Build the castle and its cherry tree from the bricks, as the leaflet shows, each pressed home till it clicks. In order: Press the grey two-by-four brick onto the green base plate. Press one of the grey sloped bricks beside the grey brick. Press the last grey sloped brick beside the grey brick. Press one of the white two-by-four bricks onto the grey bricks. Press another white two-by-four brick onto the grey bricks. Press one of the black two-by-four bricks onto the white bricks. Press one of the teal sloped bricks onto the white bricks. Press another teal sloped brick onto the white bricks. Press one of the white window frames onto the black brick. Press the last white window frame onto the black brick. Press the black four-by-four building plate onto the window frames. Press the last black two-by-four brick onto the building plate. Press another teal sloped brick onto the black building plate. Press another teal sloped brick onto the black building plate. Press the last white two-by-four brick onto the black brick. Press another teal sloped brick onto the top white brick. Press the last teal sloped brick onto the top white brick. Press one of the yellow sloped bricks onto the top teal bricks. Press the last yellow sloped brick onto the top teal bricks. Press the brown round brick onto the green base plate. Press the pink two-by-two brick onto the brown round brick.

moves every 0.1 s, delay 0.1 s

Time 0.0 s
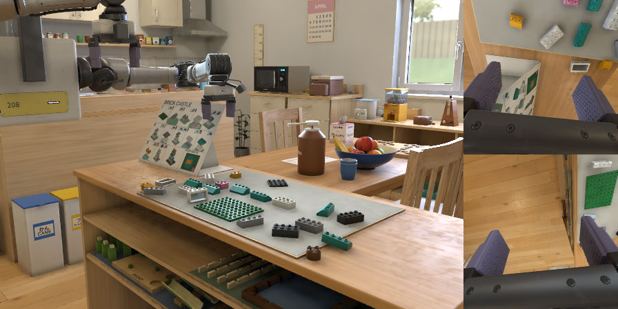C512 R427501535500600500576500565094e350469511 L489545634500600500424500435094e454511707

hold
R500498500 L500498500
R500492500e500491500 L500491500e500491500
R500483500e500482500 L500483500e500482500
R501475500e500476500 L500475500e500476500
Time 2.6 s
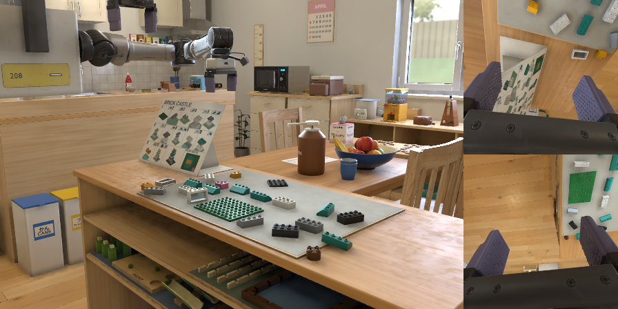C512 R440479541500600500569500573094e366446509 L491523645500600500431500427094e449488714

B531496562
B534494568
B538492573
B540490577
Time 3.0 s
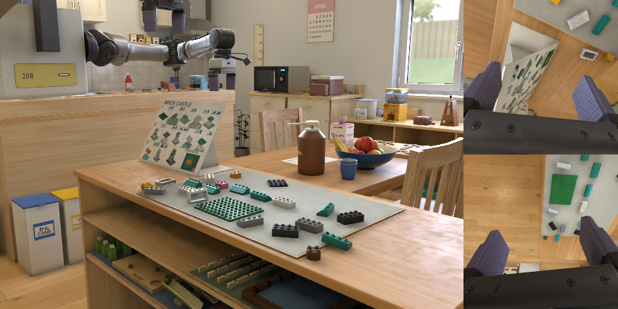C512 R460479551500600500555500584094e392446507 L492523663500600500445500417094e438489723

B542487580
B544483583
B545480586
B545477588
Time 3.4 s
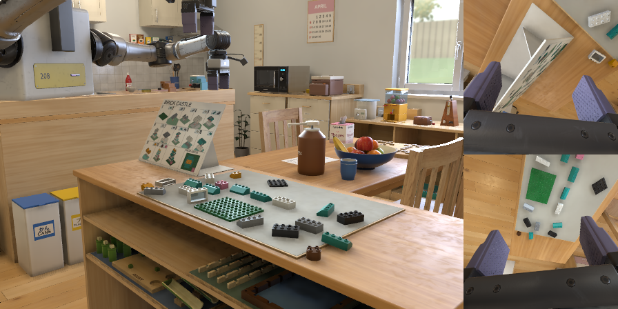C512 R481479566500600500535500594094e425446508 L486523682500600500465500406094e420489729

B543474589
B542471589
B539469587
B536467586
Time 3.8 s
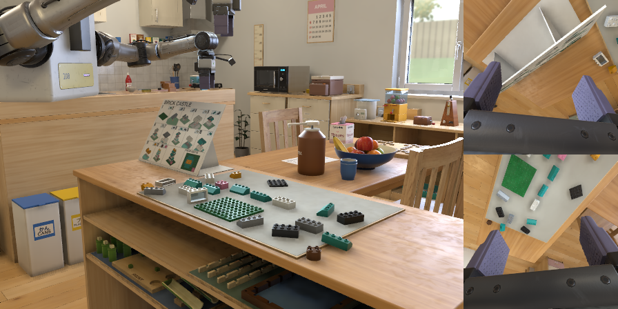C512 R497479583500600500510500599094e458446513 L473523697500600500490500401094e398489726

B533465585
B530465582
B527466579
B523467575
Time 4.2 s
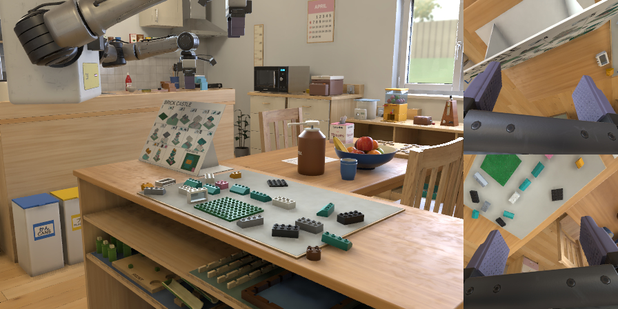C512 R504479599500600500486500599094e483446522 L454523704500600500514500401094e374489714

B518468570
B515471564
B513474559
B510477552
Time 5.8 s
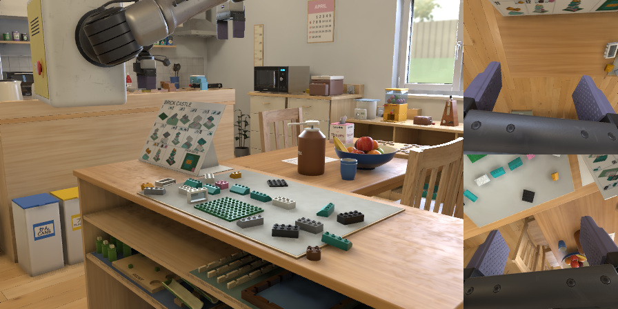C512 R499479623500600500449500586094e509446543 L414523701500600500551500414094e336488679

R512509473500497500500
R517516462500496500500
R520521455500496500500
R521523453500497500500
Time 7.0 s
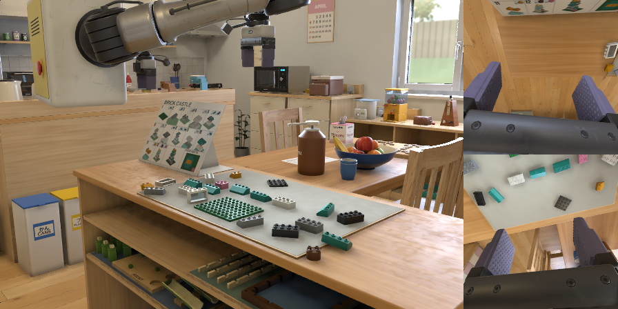C512 R521503575500600500439500579078e529461494 L414523701500600500551500414094e335488679

R519530456
R519531457499498500500e495516456
R519532458500498500500
R519533458500497500500
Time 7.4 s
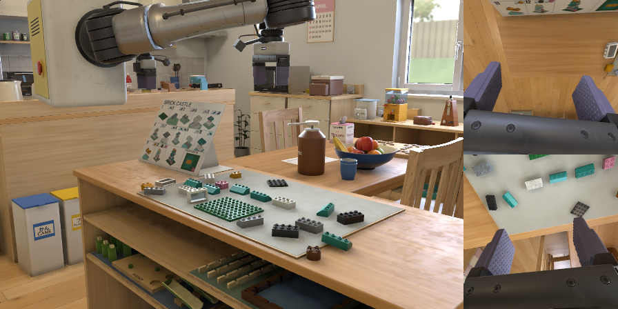C512 R529515557500600500437500577078e529469475 L414523701500600500551500414094e336489679

R518534459
R517535460500498500500
R517537461500498500500
R517539462499497500500e488514472
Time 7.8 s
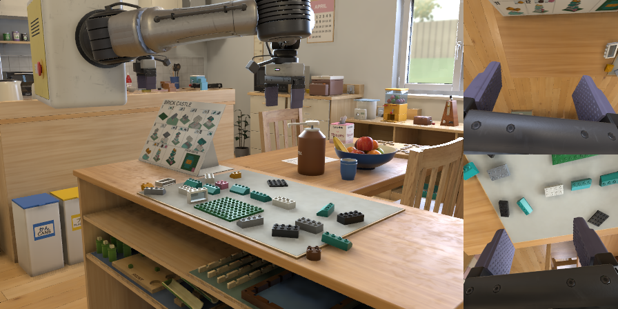C512 R536529540500600501434499575078e524478459 L414523701500600500551500414094e336489679

R516541464
R515542466500498499500
R513545469500498500500
R513547472500498500500
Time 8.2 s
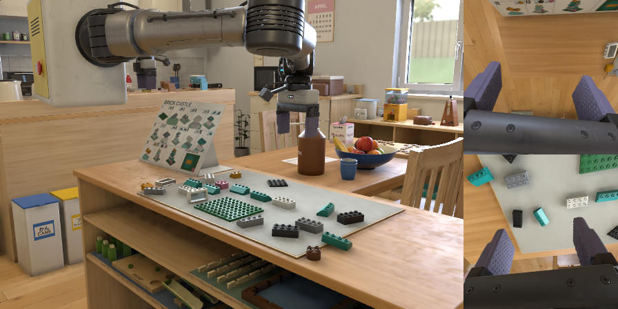C512 R543546525500600500432500573078e520484448 L414523701500600500551500414094e336488679

R511549476500498500500
R509551479500498499500
R506553484e501515504
R505554489e504515509
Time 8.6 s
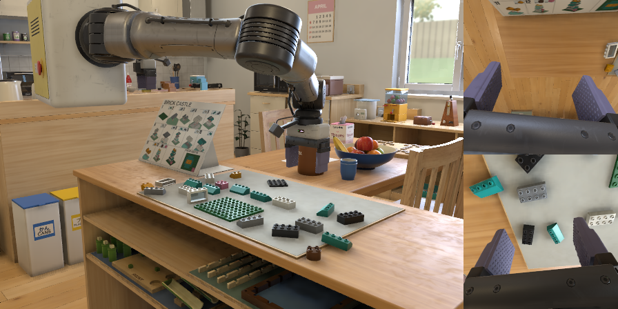C512 R547566514500600500429500571078e517491444 L414523701500600500551500414094e336488679

R503549494
R501542497500500500500
R500529499
R501518500
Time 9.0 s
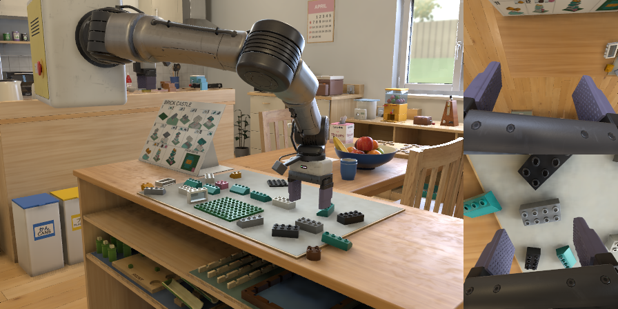C512 R549587511500600500429500571078e519497448 L413523701500600500551500414094e336489679

R501510500
R500507500
R500506500
R500505500
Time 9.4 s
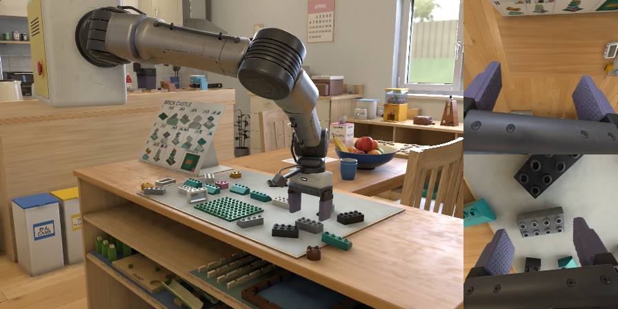C512 R549592511500600500429500571078e519500450 L414523701500600500551500414094e336488679

R500503500
hold
hold
R500502501
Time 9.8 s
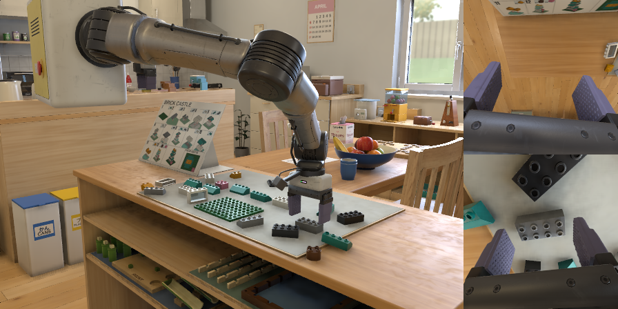C512 R549594511500600500429500571078e519501451 L414523701500600500551500414094e336488679

R500506501
R500511501
R500514500500500500472
R500512500
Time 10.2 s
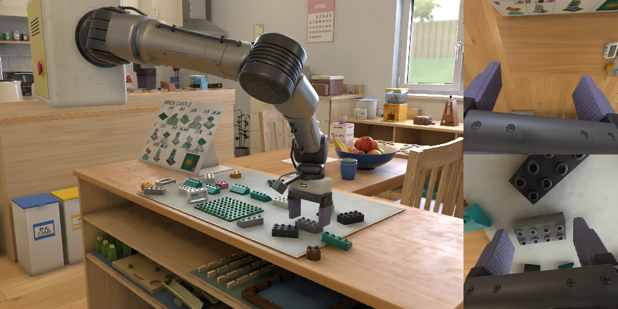C512 R549597511500600500429500571078e520502452 L414523701500600500551500414094e336489679

R500509500
hold
hold
hold
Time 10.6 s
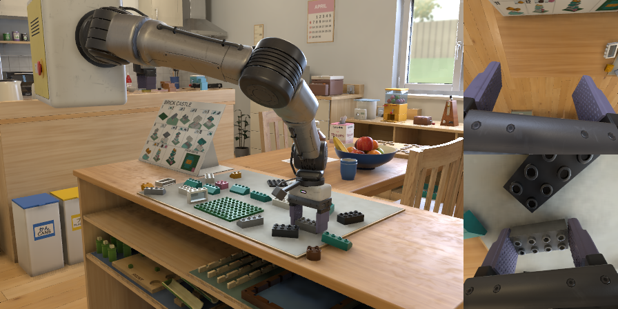C512 R549600511500600500429500571063e520504453 L414523701500600500551500414094e336489679

hold
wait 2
R500493501
R498486502500502500500
R491481507500512500500
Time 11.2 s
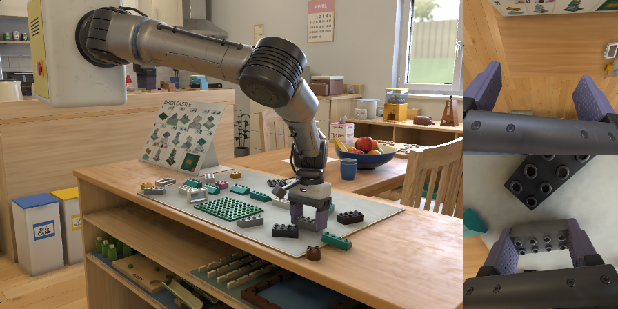C512 R549598512500600500429500571062e520504453 L413523701500600500551500414094e336489679

R483481513500523500500
R474484521500531500500
R467487526500534500500e503498505
R461492531500535501500
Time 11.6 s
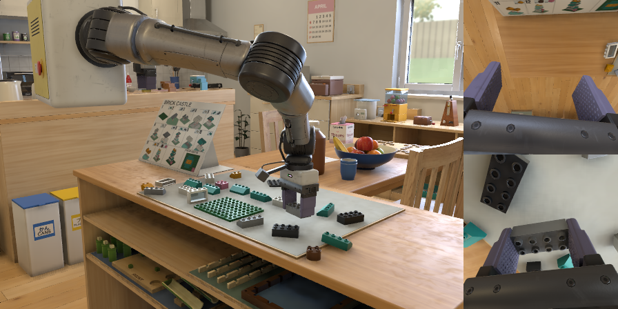C512 R541591518500600500457500590062e520501451 L414523701500600500551500414094e336489679

R458494533500535501500
R456497534500534500500
R456498534500533500500
R456500534501533500500
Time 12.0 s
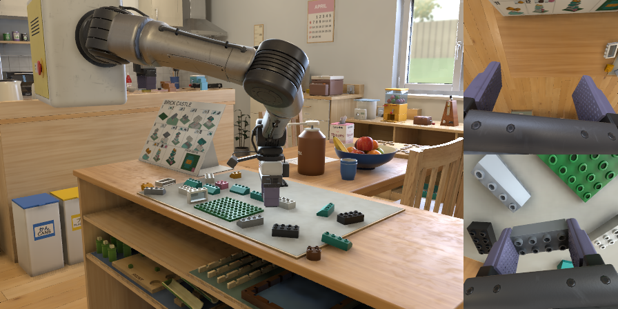C512 R523589531500600500504500600062e522504458 L414523701500600500551500414094e336488679

R456501534501533500500
R457503534500534500500e504522533
R459505533500534501500e502523535
R466506528500532500500
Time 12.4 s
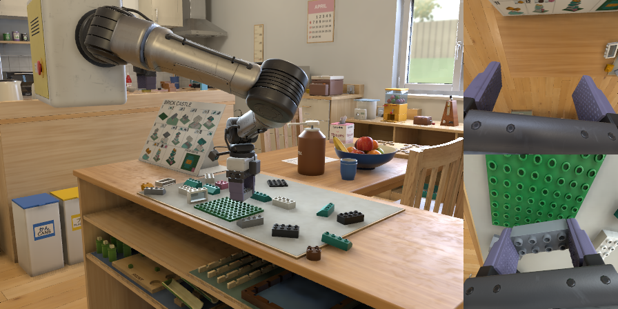C512 R506590545500600500549500587062e524513469 L414523701500600500551500414094e336488679

R472507521500529500500
R482509513500518500500
R490510508501507500500
R496507503
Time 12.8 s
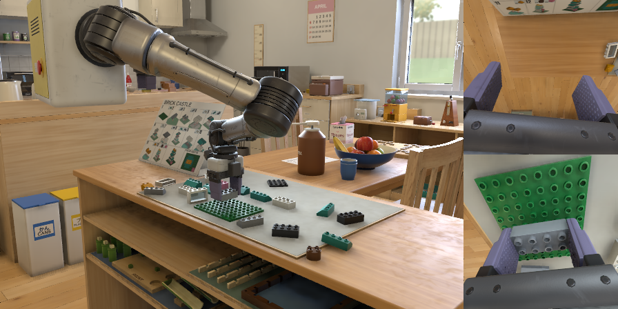C512 R496593553500600500574500567062e523522479 L413523701500600500551500414094e336488679

hold
hold
hold
hold
R500505500500501500500
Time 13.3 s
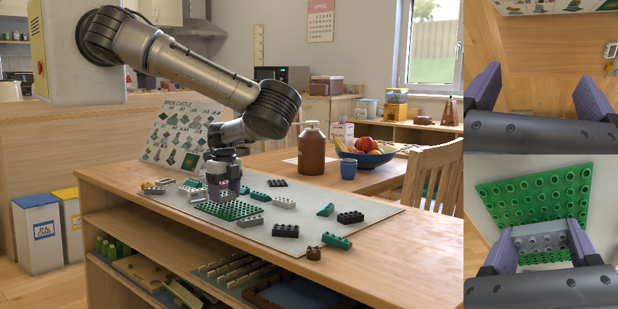C512 R495594554500600500574500567062e522523480 L414523701500600500551500414094e335488679

R500509500
R500510500
R500507500
hold
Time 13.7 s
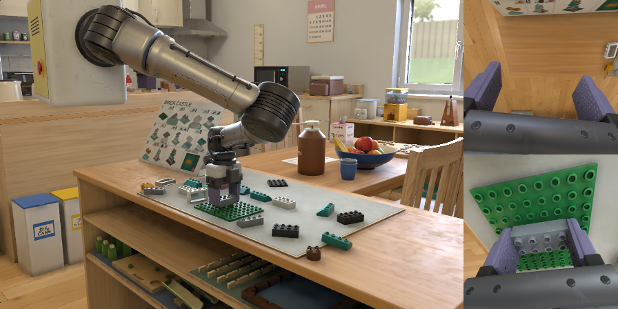C512 R495597553500600500575500566062e521525480 L413523701500600500551500414094e335488679

R501501499
R501500500
R501500501
R499500502
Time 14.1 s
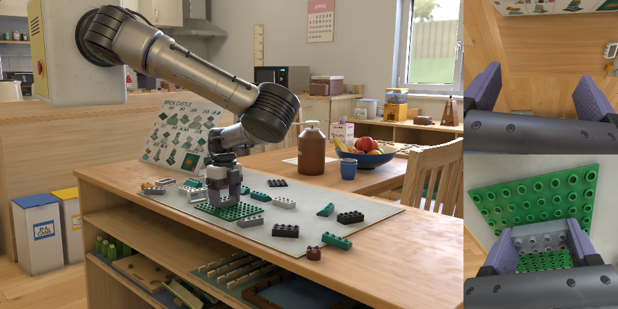C512 R495598553500600500575500566062e521525480 L414523701500600500551500414094e335488679

R498501501
R498501499
R499501498
R499505498499500501500
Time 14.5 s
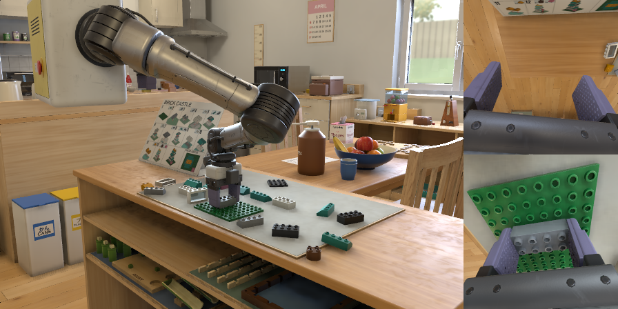C512 R495598554500600501575499566062e521525481 L414523701500600500551500414094e335488679

R499509498
R498512497
R497515496
R497513496
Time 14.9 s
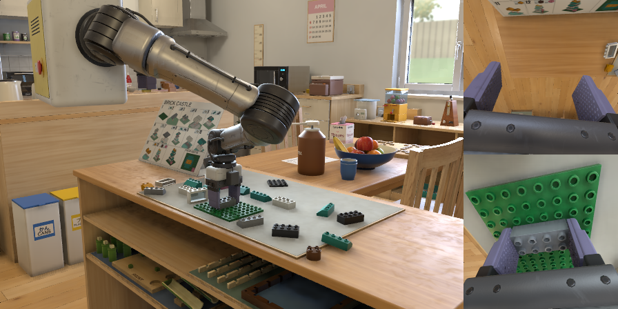C512 R495599553500600500575500566062e521526481 L414523701500600500551500414094e335488679

hold
hold
R499507498
R500502500500500500511
R500500500
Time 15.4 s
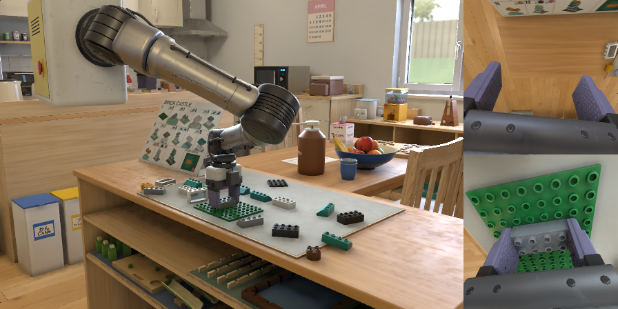C512 R495599553500600500575500566062e521526481 L414523701500600500551500414094e335488679

hold
hold
hold
hold
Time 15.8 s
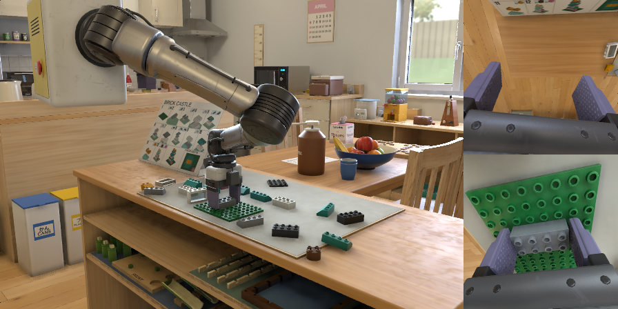C512 R495599553500600500575500566072e521526481 L414523701500600500551500414094e336488679

R500499500
R500494500
R502488497500501500505
R507482488500503500500
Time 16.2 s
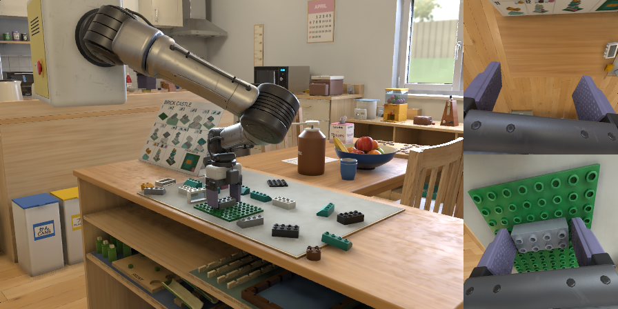C512 R495597553500600500575500566077e521525480 L414523701500600500551500414094e336488679

R512479477500506500500
R518483466500508500500
R522491459499509500500e496479457
R523498455499508500500
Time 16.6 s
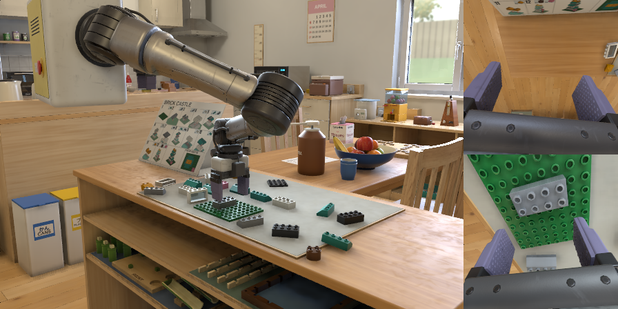C512 R500590543500600501581500559078e521519470 L414523701500600500551500414094e335488679

R522501456500508500500
R520505460500508500500
R517508466500507500500
R512510478500504500500
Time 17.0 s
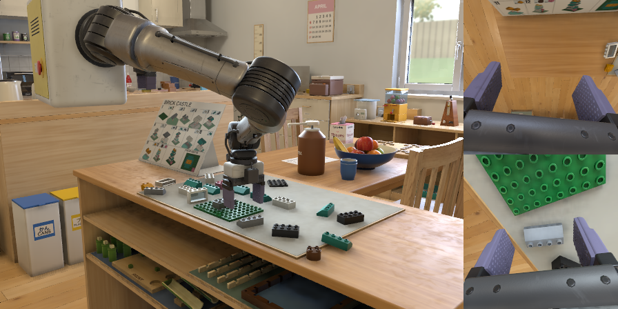C512 R509591526500600500587500550078e517512453 L414523700500600500551500414094e335488679

R506510489500502500500
R502507497
hold
hold
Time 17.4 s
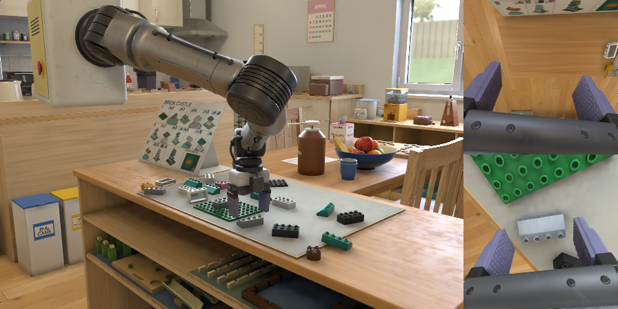C512 R512594521500600500588500547078e515512448 L414523701500600500551500414094e335488679

hold
R500502500
R500506501
R500511500
R500514500500500500472
